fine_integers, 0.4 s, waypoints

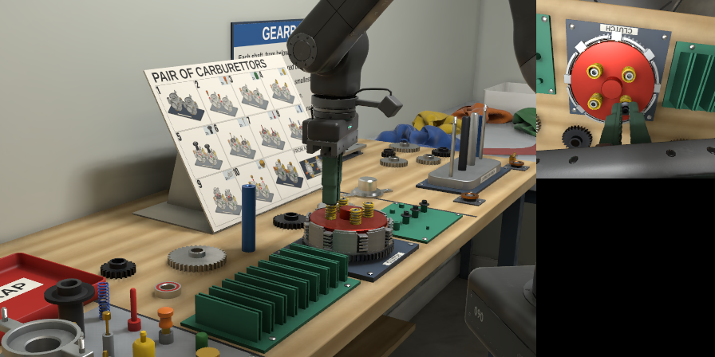R 317 -307 93, 0 0 -100, 49 87 0, 9. Base. Camera 544 720 394, -12 -96 -26, -99 12 1
31690,-30679,9324,7965,30373,-1,867,0,0,0

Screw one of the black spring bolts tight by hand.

31675,-30704,9372,7959,30383,8,2367,15,3,11
